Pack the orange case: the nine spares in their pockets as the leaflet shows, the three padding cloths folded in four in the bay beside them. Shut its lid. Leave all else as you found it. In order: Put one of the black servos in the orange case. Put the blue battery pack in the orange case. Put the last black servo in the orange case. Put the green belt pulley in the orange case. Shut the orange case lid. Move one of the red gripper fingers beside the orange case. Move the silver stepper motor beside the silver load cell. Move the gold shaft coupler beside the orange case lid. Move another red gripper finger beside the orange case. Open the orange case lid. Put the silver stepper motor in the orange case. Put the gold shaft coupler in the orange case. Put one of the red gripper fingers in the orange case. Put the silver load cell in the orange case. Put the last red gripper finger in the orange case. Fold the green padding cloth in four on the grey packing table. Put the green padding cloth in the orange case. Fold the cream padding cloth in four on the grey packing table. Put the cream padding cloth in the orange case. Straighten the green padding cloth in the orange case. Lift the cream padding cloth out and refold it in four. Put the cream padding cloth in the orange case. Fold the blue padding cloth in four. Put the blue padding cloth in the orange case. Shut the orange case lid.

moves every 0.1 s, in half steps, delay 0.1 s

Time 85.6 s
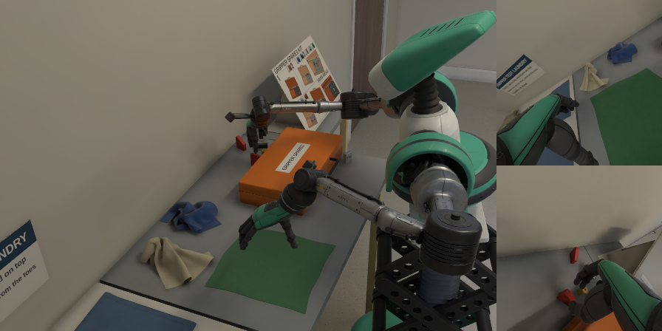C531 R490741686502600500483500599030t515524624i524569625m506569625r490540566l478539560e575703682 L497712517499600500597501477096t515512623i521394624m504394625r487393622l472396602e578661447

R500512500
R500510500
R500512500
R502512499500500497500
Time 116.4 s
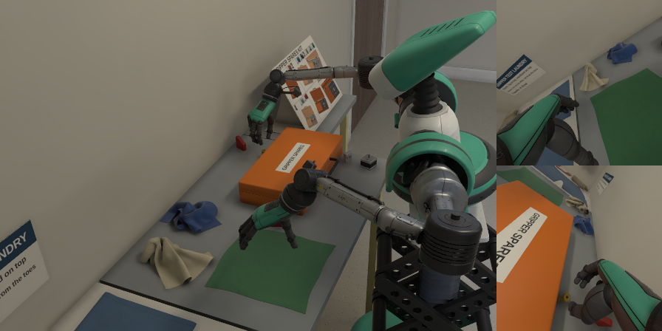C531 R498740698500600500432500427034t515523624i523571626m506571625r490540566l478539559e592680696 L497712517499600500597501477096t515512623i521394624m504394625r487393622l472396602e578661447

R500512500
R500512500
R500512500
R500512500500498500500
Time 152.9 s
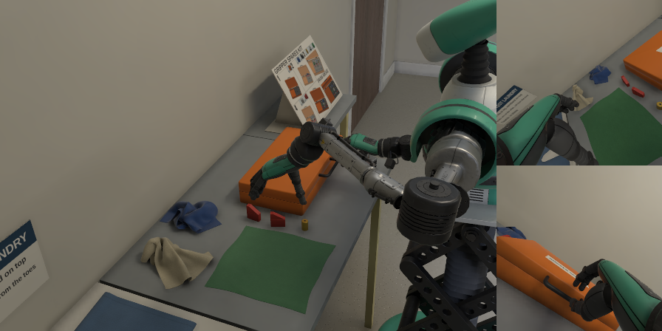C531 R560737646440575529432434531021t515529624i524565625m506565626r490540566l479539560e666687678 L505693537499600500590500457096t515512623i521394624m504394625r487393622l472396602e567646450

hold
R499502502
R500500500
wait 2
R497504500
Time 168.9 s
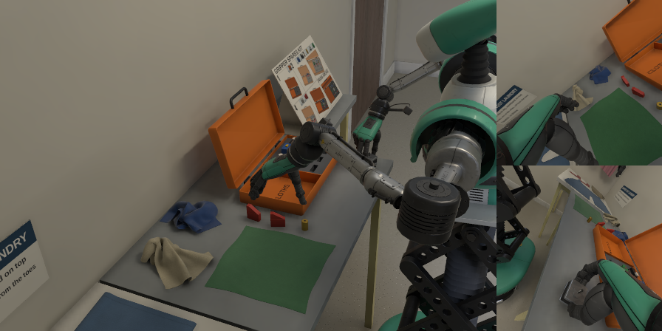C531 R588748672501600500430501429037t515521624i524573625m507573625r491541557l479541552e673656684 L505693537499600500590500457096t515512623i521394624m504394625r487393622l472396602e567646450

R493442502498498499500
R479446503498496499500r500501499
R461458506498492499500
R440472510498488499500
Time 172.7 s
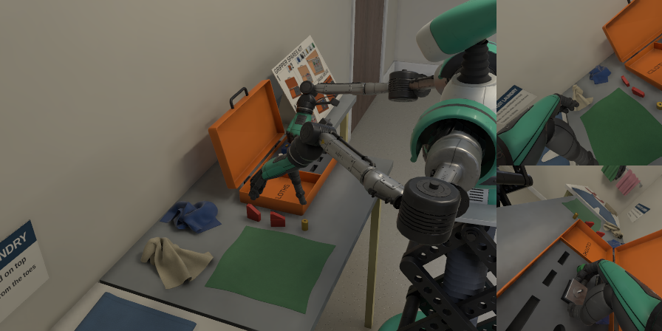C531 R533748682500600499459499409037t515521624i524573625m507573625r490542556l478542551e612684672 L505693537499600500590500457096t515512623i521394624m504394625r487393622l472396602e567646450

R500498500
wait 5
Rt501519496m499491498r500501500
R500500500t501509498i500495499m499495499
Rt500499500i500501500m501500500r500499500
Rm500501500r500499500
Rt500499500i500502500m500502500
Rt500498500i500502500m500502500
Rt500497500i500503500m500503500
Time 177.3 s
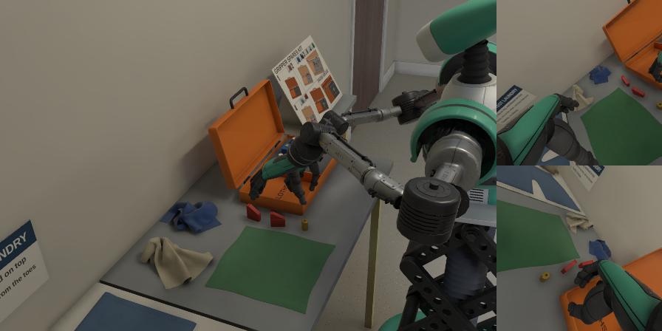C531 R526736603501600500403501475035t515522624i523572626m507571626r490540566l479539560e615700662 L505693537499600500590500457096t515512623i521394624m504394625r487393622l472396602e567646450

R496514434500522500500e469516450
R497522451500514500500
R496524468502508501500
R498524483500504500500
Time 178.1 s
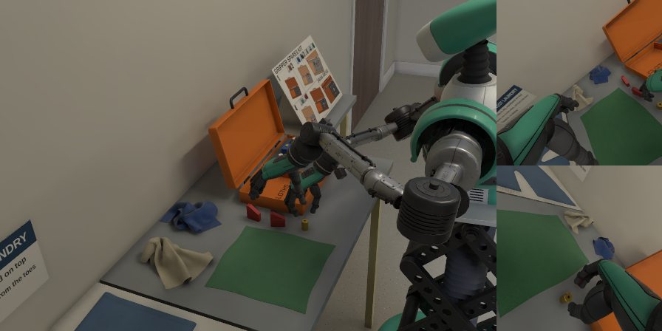C531 R525742587501600500400501492035t515522624i523572626m507571626r490540566l479539560e609706649 L505693537499600500590500457096t515512623i521394624m504394625r487393622l472396602e567646450

R500504500
R502512501
R502522501
R502528501
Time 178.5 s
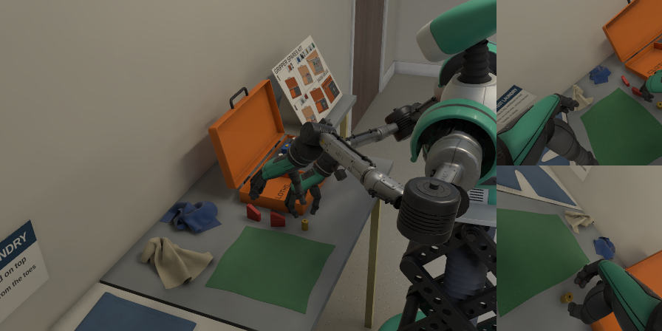C531 R525744587501600500400501492035t515522624i523572626m507571626r490540566l479539560e609706649 L505693537499600500590500457096t515512623i521394624m504394625r487393622l472396602e567646450

R502532501
R502530501
R502526501
R502516501
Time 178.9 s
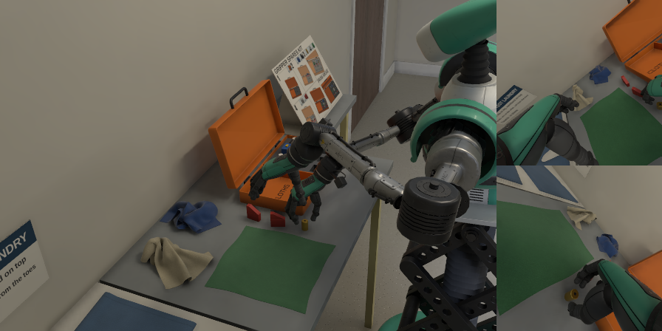C531 R525750587501600500400501492035t515522624i523572626m507571626r490540566l479539560e611707649 L505693537499600500590500457096t515512623i521394624m504394625r487393622l472396602e567646450

R500508500
R500502500
hold
hold
Rt500506500i500494500m500494500
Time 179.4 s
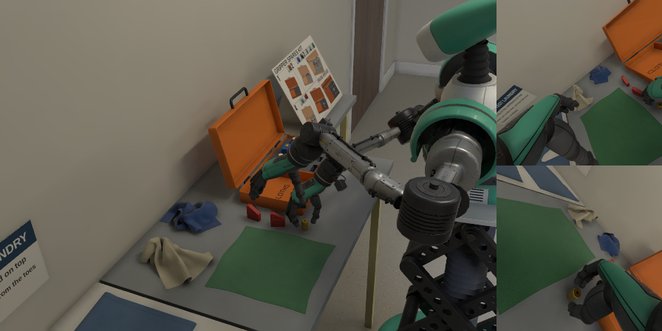C531 R526752587501600500400501492035t515522624i523572626m507571626r490540566l479539560e611708648 L505693537499600500590500457096t515512623i521394624m504394625r487393622l472396602e567646450

hold
Ri500493500m500494500
Rt500505500i500493500m500494500
Rt500504500i500493500m500494500
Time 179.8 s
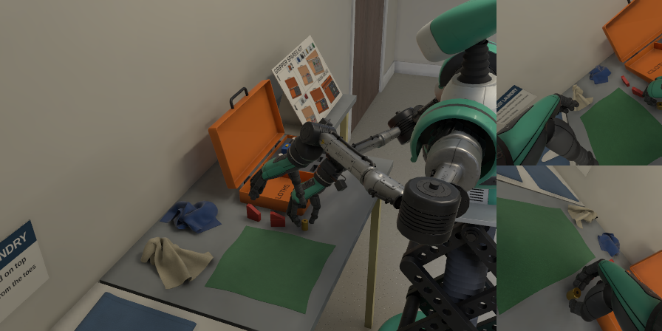C531 R526752587501600500400501492023t515527624i523565626m507565626r490540566l479539560e611708648 L505693537499600500590500457096t515512623i521394624m504394625r487393622l472396602e567646450

Rt500504500i500493500m500494500
Rt500504500i500493500m500494500
Rt499500500i500498499m500494499
Rt500504499i500496499m500498499
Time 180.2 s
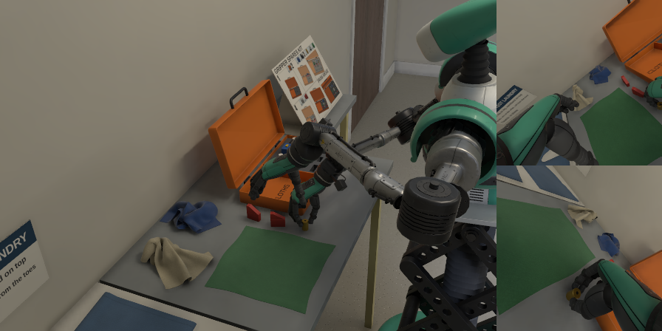C531 R526752587501600500400501492014t515530625i524559627m507559626r490540566l479539560e611708648 L505693537499600500590500457096t515512623i521394624m504394625r487393622l472396602e567646450

Rt501509497i499495498m499497498r500500498l500500499
Rt501514496i499494498m499497498r500500497l501500497
Rt501510497i499495498
Ri499494498r500500497
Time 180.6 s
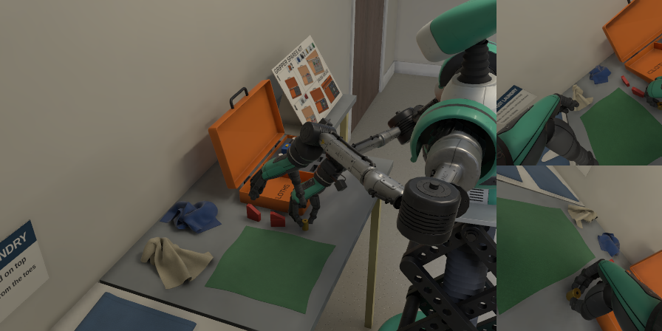C531 R526752587501600500400501492012t515531624i524559626m506558626r490540564l479539558e611708648 L505693537499600500590500457096t515512623i521394624m504394625r487393622l472396602e567646450

Rr500500497l500500498
Rl500500498
Rt501510498r500500497l500500498
Rr500500497l500501498
Rl500501498
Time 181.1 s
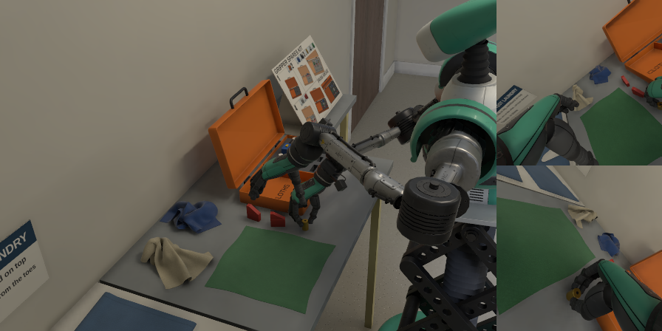C531 R526752587501600500400501492012t515531624i524559626m506558625r490540561l479539555e611708648 L505693537499600500590500457096t515512623i521394624m504394625r487393622l472396602e567646450

Rt501511497i498493498r500501497l500501498
R500498500m500496498l500501498
R500492500
R500482500r499501499l500501499
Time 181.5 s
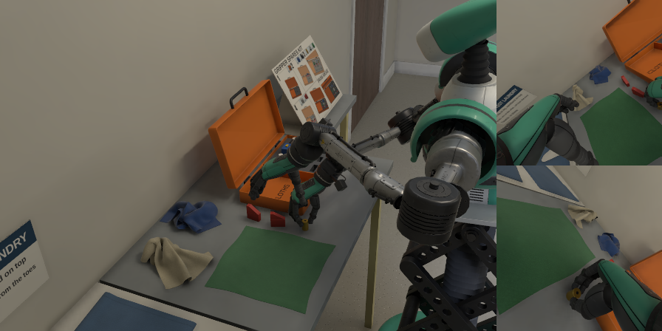C531 R526752587501600500400501492012t515531625i524559626m506558625r490541557l479541552e611708648 L505693537499600500590500457096t515512623i521394624m504394625r487393622l472396602e567646450

R500468500t502511497i499492497l500501499
R503456500r499501499
R503444500t502512496r500501499
R502438501
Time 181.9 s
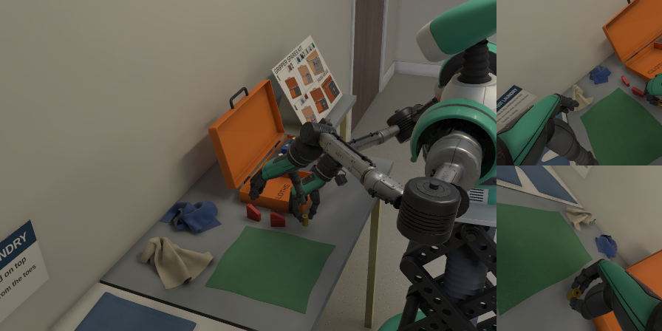C531 R526746587501600500400501492012t515531625i524559626m506558625r490542556l478542551e610707649 L505693537499600500590500457096t515512623i521394624m504394625r487393622l472396602e567646450

R503442513e487480515
R504452527500504500500
R506466549500506500500
R507478566500508500500
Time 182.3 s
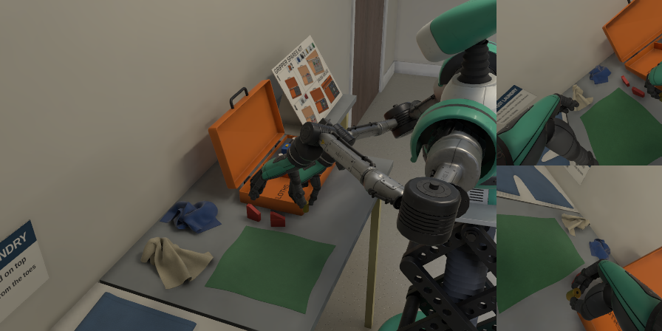C531 R526735590501600500400501493012t515531624i525559626m506558625r490542556l478542551e609704652 L505693536499600500590500457096t515512623i521394624m504394625r487393622l472396602e567646450

R509490583500510500500
R511496590500512500500
R513498594500512500500
R511500596501512498500
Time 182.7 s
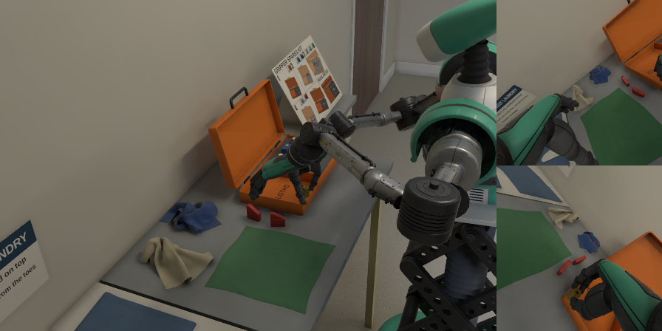C531 R528732605500600500400500499012t515531624i525559626m506558625r490542556l478542551e615702660 L505693537500600500590500457096t515512623i521394624m504394625r487393622l472396602e567646450

R511500596501512498500e544478544
R510498594500512500500e542476543
R511498596500512500500
R511500596500512500500
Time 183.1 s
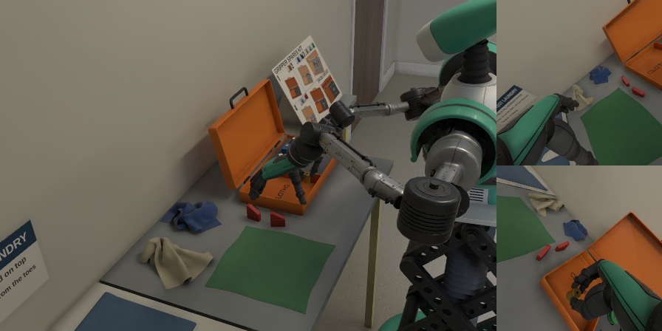C531 R530732624501600500400501508012t515531624i525559626m506558625r490542556l478542551e625698669 L505693537499600500590501457096t515512623i521394624m504394625r487393622l472396602e567646450

R511500596500512500500
R510498594500512500500
R510498594500512500500
R511498596500512500500t502512497i498491497r500501500
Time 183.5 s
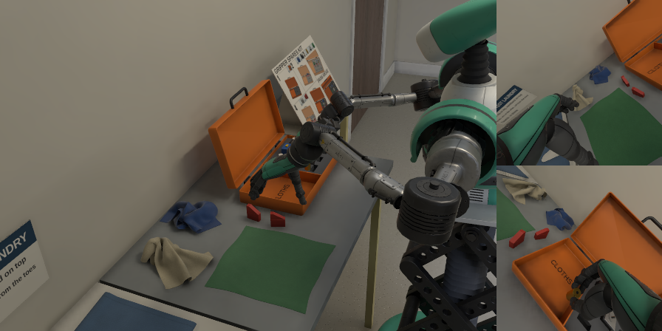C531 R533732643501600499401501516012t515531624i525559626m506558625r490542556l478542551e634694675 L505692537499600500590500457096t515512623i521394624m504394625r487393622l472396602e567646450

R513500594500512500500
R511498593500512500500
R510500594500512500500
R510498594500512500500e523472516
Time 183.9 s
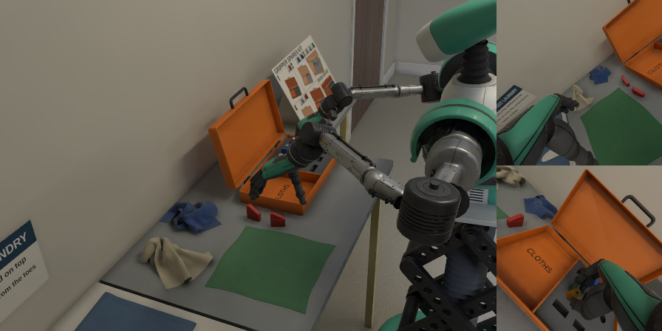C531 R535732662501600499403501524012t515531624i524558626m506558625r490543556l478542551e641690679 L505693537499600500590500457096t515512623i521394624m504394625r487393622l472396602e567646450

R511500596500512500500
R511498596500512500500
R511504587500512500500
R508508575500510500500
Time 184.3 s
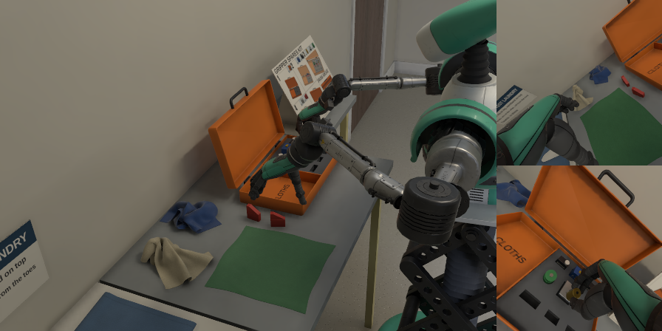C531 R537732682501600499405501532012t515531624i524558626m506558625r490543556l478542551e645685681 L505693537499600500590501457096t515512623i521394624m504394625r487393622l472396602e567646450

R507520558
R505528544501504498500
R504532527
R501530514
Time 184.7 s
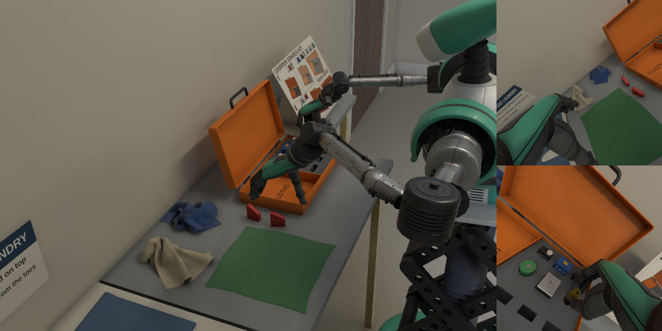C531 R539736694501600499407502537012t515531624i524558626m506558625r490543556l478542551e646684682 L505693537499600500590500457096t515512623i521394624m504394625r487393622l472396602e567646450

R499524507
R499516504
hold
hold
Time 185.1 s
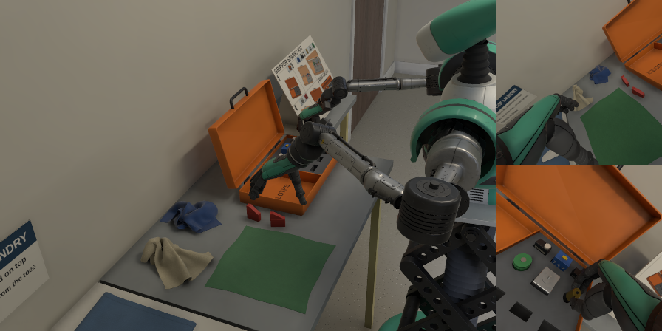C531 R539741697502600499407502537012t515531624i524558626m506558625r490543556l478542551e645686681 L505693537499600500590500457096t515512623i521394624m504394625r487393622l472396602e567646450

hold
hold
R503502500499500502500
R503504500
R503506500
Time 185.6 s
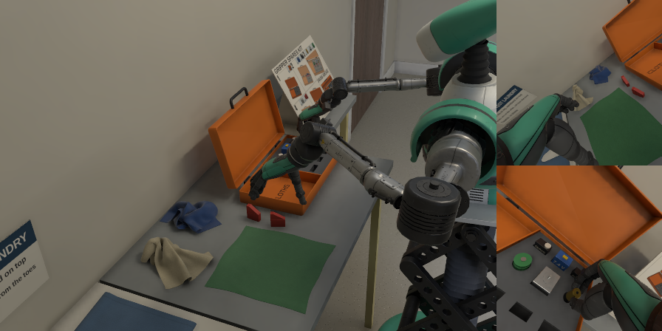C531 R539742697501600499407501537012t515531624i524558626m506558625r490543556l478542551e646686681 L505693537499600500590500457096t515512623i521394624m504394625r487393622l472396602e567646450

R501508498
R501512498499500502500
R501512498
R500512500
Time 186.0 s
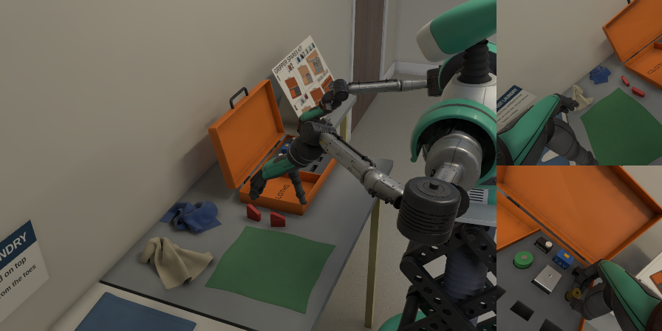C531 R540744697500600498407501537012t515531624i524558626m506558625r490543556l478542551e646686681 L505693537499600500590500457096t515512623i521394624m504394625r487393622l472396602e567646450

R500510500
R500510500
R500510500
R500510500
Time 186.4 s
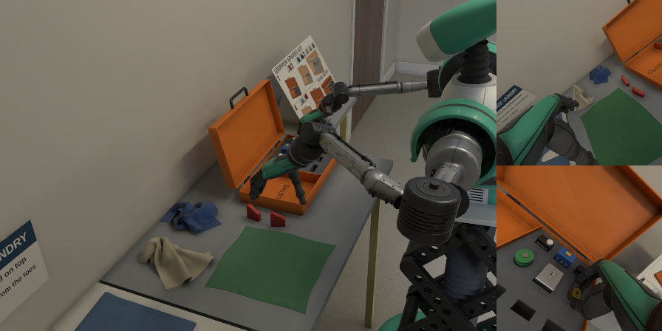C531 R540746697500600498407501537012t515531624i524558626m506558625r490543556l478542551e646687680 L505693537499600500590500457096t515512623i521394624m504394625r487393622l472396602e567646450

R500508500
R500506500
hold
hold
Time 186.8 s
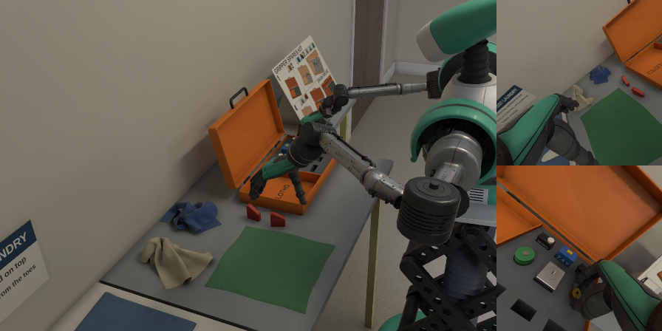C531 R540748697500600498407501537012t515531624i524558626m506558625r490543556l478542551e646688680 L505693537499600500590500457096t515512623i521394624m504394625r487393622l472396602e567646450

hold
Rt501507498i499495498m500498499
Rt500501500i500499500m500499500
Rt500499500i500501500m500501500
Rt500499500i500502500m500502500
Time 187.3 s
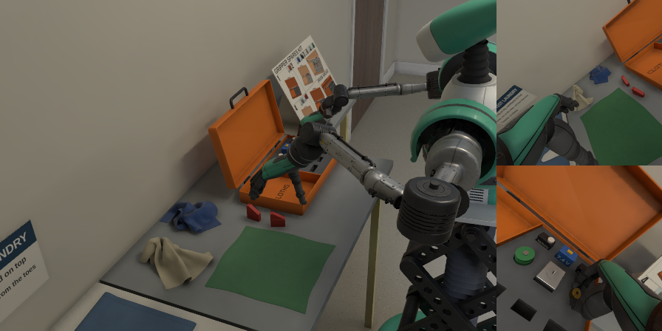C531 R540748696500600498407501537014t515530625i525559626m506558625r490543556l478542551e646688680 L505693537499600500590500457096t515512623i521394624m504394625r487393622l472396602e567646450

Rt500498500i500502500m500503500
Rt500498500i500503500m500503500
Rt500493500i499509500m500509500r500499502l500499501
Rt500495500r500500504l501498505
Rt500498500i499505500r500499504l500499503
